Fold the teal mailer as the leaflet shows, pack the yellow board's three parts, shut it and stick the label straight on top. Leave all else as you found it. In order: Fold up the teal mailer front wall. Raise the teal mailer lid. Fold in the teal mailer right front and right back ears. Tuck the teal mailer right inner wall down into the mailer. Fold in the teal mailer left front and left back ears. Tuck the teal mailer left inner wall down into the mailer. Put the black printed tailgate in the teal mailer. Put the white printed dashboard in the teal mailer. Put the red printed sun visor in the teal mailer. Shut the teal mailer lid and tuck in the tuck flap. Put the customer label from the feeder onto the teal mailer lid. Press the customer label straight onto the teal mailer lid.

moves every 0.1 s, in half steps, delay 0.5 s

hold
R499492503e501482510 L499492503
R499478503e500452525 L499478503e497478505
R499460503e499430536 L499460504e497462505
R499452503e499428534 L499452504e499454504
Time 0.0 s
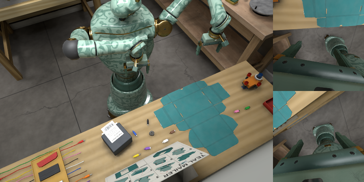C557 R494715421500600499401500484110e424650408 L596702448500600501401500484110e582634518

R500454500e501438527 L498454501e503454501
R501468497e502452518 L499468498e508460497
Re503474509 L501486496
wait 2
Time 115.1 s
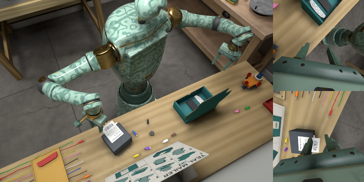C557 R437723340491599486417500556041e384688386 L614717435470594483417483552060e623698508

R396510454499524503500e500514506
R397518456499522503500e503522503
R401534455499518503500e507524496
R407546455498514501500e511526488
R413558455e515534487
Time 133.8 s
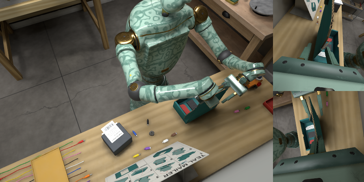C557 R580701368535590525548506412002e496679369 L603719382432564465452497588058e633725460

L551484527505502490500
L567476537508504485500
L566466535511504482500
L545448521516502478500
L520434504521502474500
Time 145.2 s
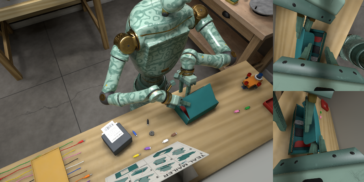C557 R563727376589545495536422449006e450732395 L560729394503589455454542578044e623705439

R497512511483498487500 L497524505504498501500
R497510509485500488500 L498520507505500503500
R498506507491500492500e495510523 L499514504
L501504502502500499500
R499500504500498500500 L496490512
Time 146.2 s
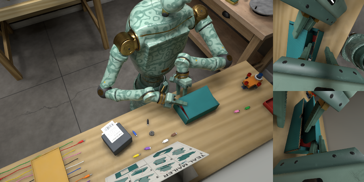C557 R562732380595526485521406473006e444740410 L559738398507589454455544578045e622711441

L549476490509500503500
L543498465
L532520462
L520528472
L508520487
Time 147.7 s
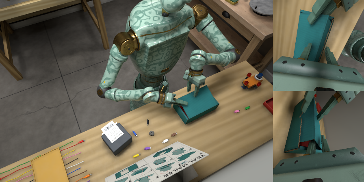C557 R560732379595526486522406473018e442738409 L573731397502592462453535581045e632707446

R454498482 L499512504500506500500e497524509
R484498490500502500500 L500522506500510500500
R499500498 L500528506501510502500
L500526506500508500500
L497524505
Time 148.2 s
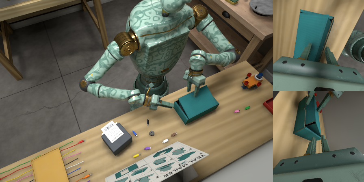C557 R539730375596526486522406473018e419715409 L573731397502592462453535581046e632707446

L499522504500502500500
L499522503
L499522503
hold
hold
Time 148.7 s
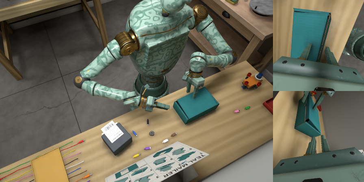C557 R537730374595526485522406473018e417712409 L573737398500592462459535584046e632715450

hold
hold
R500498500
R501490502e499486496 L499498503e508476499
R501476502e499470496 L499482503e520436498
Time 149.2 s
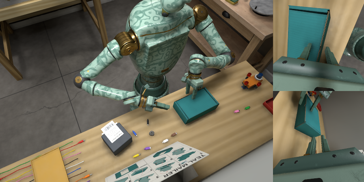C557 R536730374595526485522406473018e417712409 L573740398500592461459536584046e631718452

R501460502e499458498 L498462501e523404499
R499448503e500452500 L498446501e519392500
R499444503e500450500 L501442502e515396501
R500450500e501456502 L500448500e510414505
R500454500e501460504 L500452500e504424507
R501456502e502462506 L500456500e503430508
R499456503e502462506 L501456502498500501500e503432508
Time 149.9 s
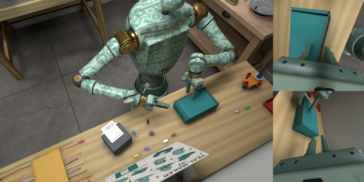C557 R537724374595526485522406473018e417704408 L573735398500592462459535584045e635701451

R500460500e502466506 L500460500e501436508
R500460500e504464505 L498460501e500436506
R500458500e504464505 L500458500e499434504
R500462500e504466505 L500462500e499436504
R500474500e505474509 L500472500e498444507
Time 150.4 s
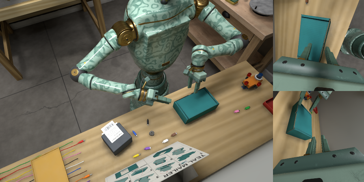C557 R537711374595526485522406473018e417693409 L573722398500593462459534584045e636681453

Le499460503
hold
hold
hold
hold
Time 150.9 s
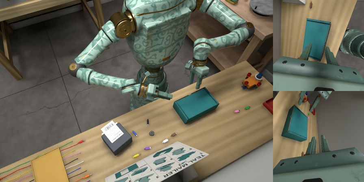C557 R537701374595526485522406473018e418685411 L573712398499592461459535584045e636664455

R466504494499502504512 L528504501508500506460
R432514485499504509500 L556510498516498510460
R408520478498506513500 L579516497520496515472
R401522476498506513500 L583518496520496516500
R394522474498506513500 L577516496520496515500
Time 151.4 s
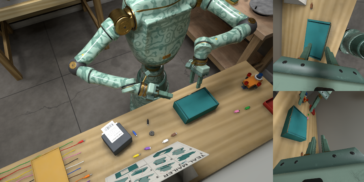C557 R537701373595526485522406473018e418684411 L573711398499592462459535584045e636662455

R392522473498506513500 L565512498516498511500
R388524474499506515500 L537506498510498505500
R388524474499506515500 L515502499
R388524474499506515500e487508555 L500500500500500500500
R388524474499506515500e490502546
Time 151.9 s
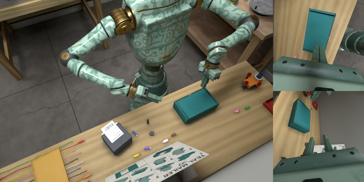C557 R517705369592534482529408473030e407674422 L589715397490596476454517587001e644664464

R388524474499506515500e492500539
R388522474499506515500e498510532
R389524476499506515500e502520527
R389524476499508515500e502514518
R388524474499508515500e499500509
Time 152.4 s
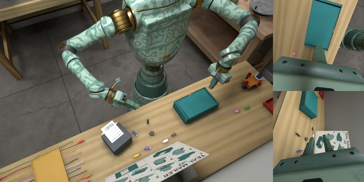C557 R489711363586545477539412472030e403676437 L595716397486597482453510588000e645665466

R391522475499506515500e501502502
R402522478498506513500e505512496
R420518482497506511500e504510494
R452510489e503504495
R480504496
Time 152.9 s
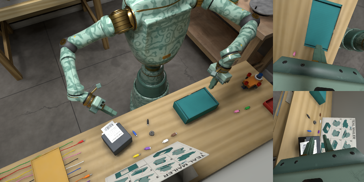C557 R461716356578556471548417471030e403679443 L595716397486597482453510588000e645665466

R496502499501500502500
hold
R501500502
R506510504501496491500
R513522506504490480500e517530482
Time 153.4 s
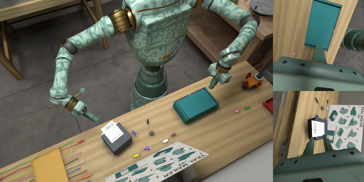C557 R441721352572562468554421470030e403680442 L595716397486597482453510588000e645665466

R515532508505484471500e531552473
R518536509504482467500e541562465
R520538510503482465500e549562458
R520538510503482465500e554556453 L501498502
R526532502503484472500e553546451
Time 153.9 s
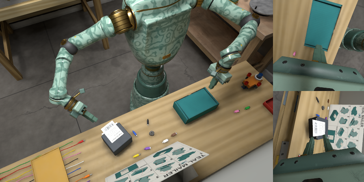C557 R442722352575559470552420470030e405683440 L595716397486597482453510588000e645665466

R533524491501490478500e550538454
R539514483499494485500e547532463
R539508479497498491500e542528474
R527504485e527518485
hold
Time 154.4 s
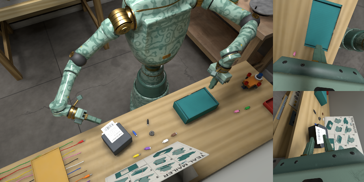C557 R446732354592535484530408474030e417698429 L595716397486597482453510588000e645665466

hold
hold
hold
R500498500500500500470
hold
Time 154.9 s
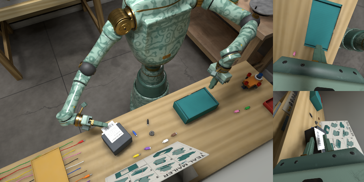C557 R454735350596525488522405476030e426703423 L596716397486597482453510588000e645664466

hold
R498504501
hold
hold
R498504501
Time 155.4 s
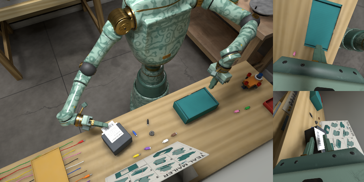C557 R454735350596525488522405476010e426703423 L595716397486597482453510588000e645664466

R497484503e499506509
R497458503502500499500e495504516
R502436506500502500500e487500525
R514430510500504500500
R547446514503508501500
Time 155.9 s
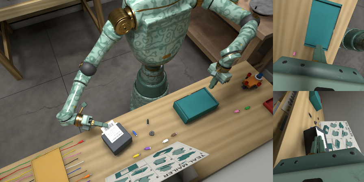C557 R454734350596524487521405477000e426703423 L596716397486597482453510588000e645665466

R580468518505512503500
R599480520508514504500
R604482520508514504500
R606486520506514504500
R604486520506516504500e528526533
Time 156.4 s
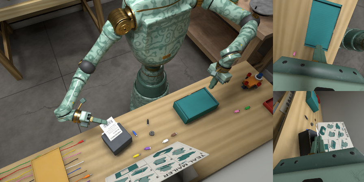C557 R456721351596525485521405476000e424705431 L595716397486597482453510588000e645664466

R604486520508516504500
R604486522508514504500
R606486520506514504500
R606486520506514506500e546526504
R604486522506516506500e552526499
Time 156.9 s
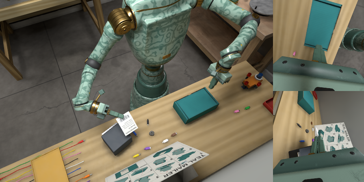C557 R482717356592531475522408468000e431714442 L595716397486597482453510588000e645664466

R604486522506514504500e559526495
R603488525505512503500e568528496
R602492527503510503500e578528501
R600496534501508502500e585526516
R599500539497506499500e587522528
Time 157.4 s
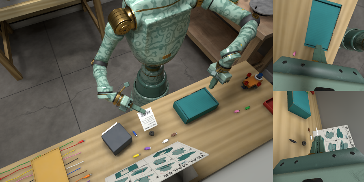C557 R509713360586537465522411459000e441720444 L595716397486597482453510588000e645664466

R597508546495502497500e583516542
R594512549492498496500e574510551
R590518555489494493500e559502558
R587522558487492492500e545498559
R585526560485490492500e524496547
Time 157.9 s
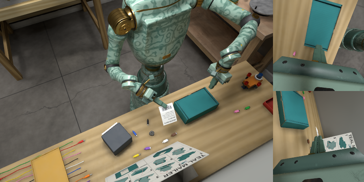C557 R535712367581540458519413455000e462727446 L596716397486597482453510588000e645664466

R585524560484488490500e502498525
R576524557487490492500e489500506
R562522547489492493500e494500502
R537514530494494496500e501500502
hold
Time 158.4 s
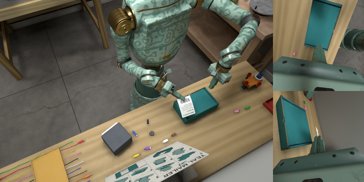C557 R560716381585532457516408463000e476727460 L596716397486597482453510588000e645664466

hold
hold
hold
hold
R500500500
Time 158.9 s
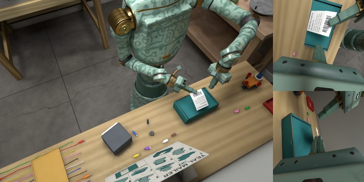C557 R576721392589523461513404473000e476727461 L596716397486597482453510588000e645665466

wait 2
R499516503
R496532506498498501500 L497502497
R494540506 L487518479505500496500
R494538506499498498500 L473536456511502494500
R496540506 L461550439516504492500
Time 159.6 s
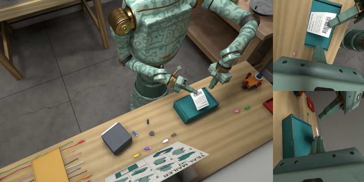C557 R575721392589523461513405473000e476727461 L596716397486597482453510588000e645664466

R496538506500498500500e480500492 L457554434516504492500
R497524503e490500495 L461550439515502493500
R499506503500498500500e497500497 L469540451510502492500
L482524472
L493508492501502497500
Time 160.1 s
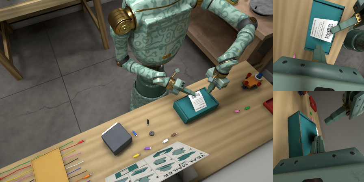C557 R575731393590522463513404474000e470727459 L591723389489599489454505589000e636666456

L500500500500500500500
hold
hold
hold
L500502500
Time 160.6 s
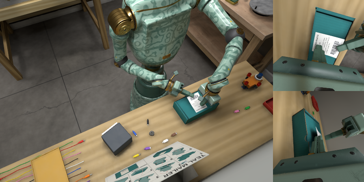C557 R574734393590523464513404474000e468727459 L584731379494600497456500590000e621669445

L497518499
L494536496
L492538496
L497530499
L498516501
hold
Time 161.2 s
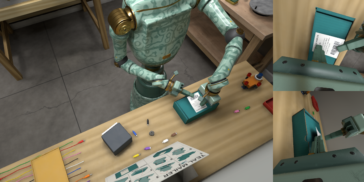C557 R574733393590523464514404474000e468727459 L584732379494600497456500590000e620670444

L500514500500500500500
hold
R501498502502500499512
hold
R501496502
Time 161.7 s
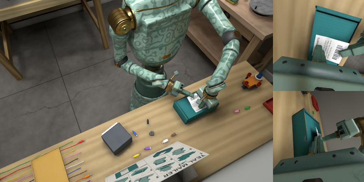C557 R574734393590523463514404474000e468727459 L583737378494600497456500590000e618673444

R501494502
R499496504
R494498513
R488498521
R477496531
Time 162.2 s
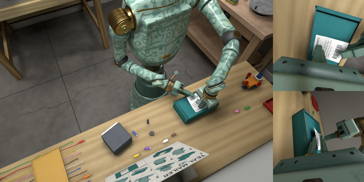C557 R574733393590523463514404474012e469727459 L583737378494600497456500590000e618673444

R464492531
R441478507
R420464476e429486482
R410456456e417482464
R409454454e414476457 L500512500
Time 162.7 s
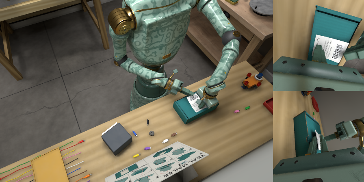C557 R572733397590523463514404474012e466727463 L583737378494600497456500590000e618673444

R420458461e418472457 L500500500
R435468469e431472464 L499490503
R464480480e460482480 L495482510
R487492494e487492492 L490482520
Re500498500 L482492535
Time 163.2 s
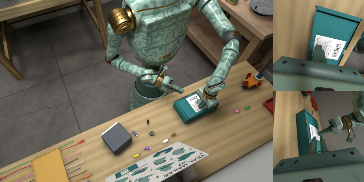C557 R554725395590523463514404474012e447722459 L583737378494600497456500590000e618673444

L481502544
R500500500 L485510532
L494514513
L498516501
L500516500
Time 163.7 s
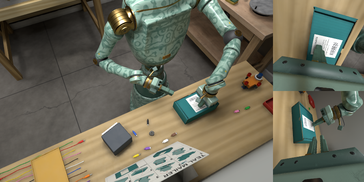C557 R543719389590523464514405474012e438718454 L582735381494600497456500590000e622671446

hold
hold
L499496503
L499488503
L495482510
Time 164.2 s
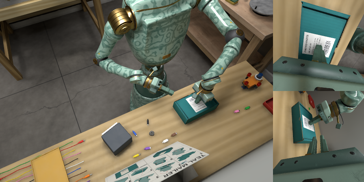C557 R543719389590523463514405474012e438718454 L580738386494600497456500590000e623673447

L490484520
L484492533
L482502540
L487510530
L494516513
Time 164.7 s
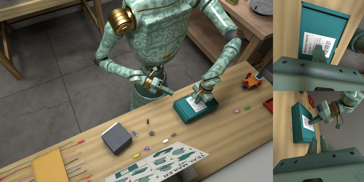C557 R543719389590523463514405474012e438718454 L580736386494600497456500590000e624672447

L498516501
L500514500
L500508500
hold
hold
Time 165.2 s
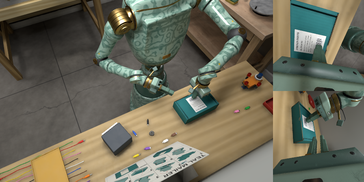C557 R543719389590523463514404474012e438718454 L576736394494600497456500590000e626673450

hold
R480494490500500500540 L501494502500500500540
R460488480500500500540e454474477 L501480502500500500540
R449484475500500500537e444464472 L503458501500500500540
R449484475e444460472 L508442504499498503540
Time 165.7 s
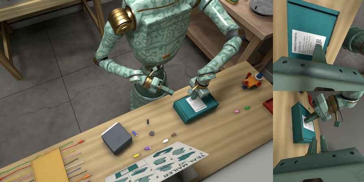C557 R543719389590523463514404474012e438718454 L576738393494600497456500590000e626674450

R450484477e444456472 L532438513495496504540
R453486478e444452472 L555446526492494507533
R454484477e446446471 L568450532490494508500
R457486478e453444473 L572452533489494510500
R472492486e472464484 L572452533489492510500
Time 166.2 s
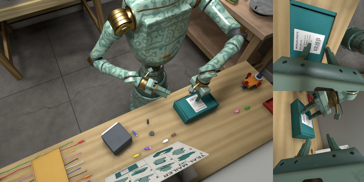C557 R532716384590523464514405473060e427712449 L577729394493600496455501589088e628669450

R490496495e490488495 L570454534488492508500
L562460528490494508500
L550468523493496504500
L526482515497496503500
hold
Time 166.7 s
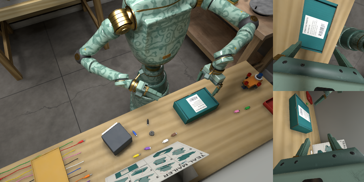C557 R523713379590523464514405473060e415699443 L593717401486598486450505586110e645664466

hold
hold
R500500500
L500500500
hold
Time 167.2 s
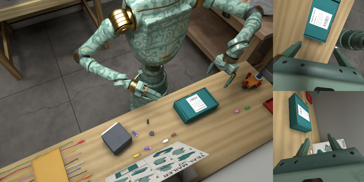C557 R523713379590523464513404474060e415699443 L603711406483596480446508584110e652662478

L501500497
hold
L500500500
hold
hold
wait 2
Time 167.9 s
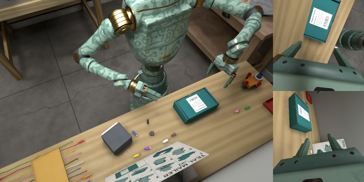C557 R523713379590523464513404474060e415699443 L603711406483597480446508584110e652662477

hold
hold
hold
hold
hold
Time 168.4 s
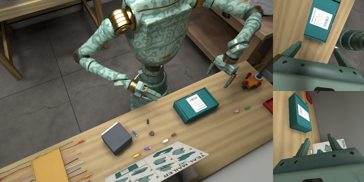C557 R523713379590523464513404474060e415699443 L603711406483597480446508584110e652662477

hold
hold
